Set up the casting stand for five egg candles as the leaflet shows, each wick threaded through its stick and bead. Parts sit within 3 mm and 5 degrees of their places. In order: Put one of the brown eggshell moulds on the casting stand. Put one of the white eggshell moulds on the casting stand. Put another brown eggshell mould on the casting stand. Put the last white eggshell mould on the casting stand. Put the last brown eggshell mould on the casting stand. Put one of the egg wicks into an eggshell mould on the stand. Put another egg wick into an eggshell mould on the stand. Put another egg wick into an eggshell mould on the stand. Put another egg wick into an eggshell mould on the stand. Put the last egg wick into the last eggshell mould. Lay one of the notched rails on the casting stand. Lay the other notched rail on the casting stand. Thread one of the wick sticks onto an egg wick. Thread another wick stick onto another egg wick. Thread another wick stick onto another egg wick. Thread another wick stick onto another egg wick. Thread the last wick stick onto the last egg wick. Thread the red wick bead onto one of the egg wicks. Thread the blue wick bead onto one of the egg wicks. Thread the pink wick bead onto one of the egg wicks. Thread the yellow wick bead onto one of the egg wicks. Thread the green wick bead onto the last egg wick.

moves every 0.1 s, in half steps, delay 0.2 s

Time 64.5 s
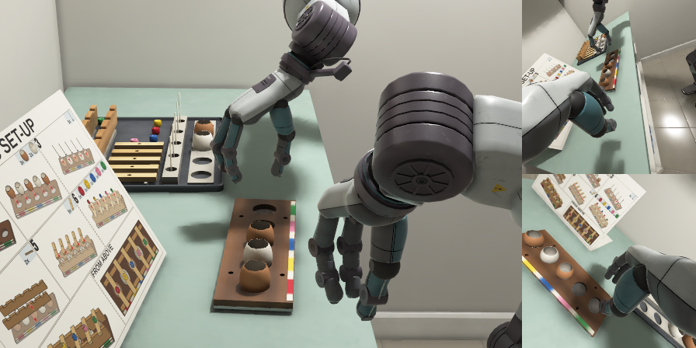C522 R499612540499600500405499469052t522522653i534594655m509594654e542531660 L527601418500600501541501409020t521462653i530422655m506422654e644562388

R481498607498470498500e571460592
R475500605500470498500
R469502601500468498500
R461498599500468500500
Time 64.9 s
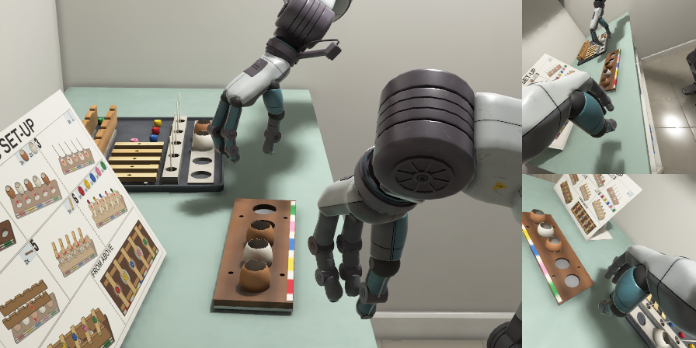C522 R495612563499600500415500447052t522522653i534594655m509594654e557523680 L527601418500600501541500409020t521462653i530422655m506422654e644562388

R455500599500468498500
R451502597500468498500e529464527
R449498591498470498500e520468517
R451498585498474498500e516484512
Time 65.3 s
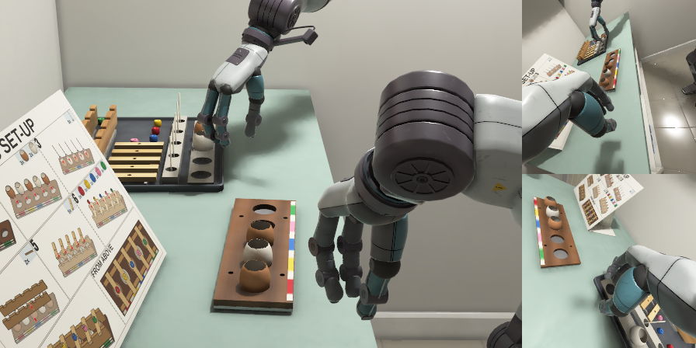C522 R486612584499600500431500428052t522522653i534594655m509594654e567516689 L527601418500600500541500409020t521462653i530422655m506422654e644562388

R455502583500474498500e514498510
R455504583500472500500e506506504
R458504577500474500500
R464512569500476500500
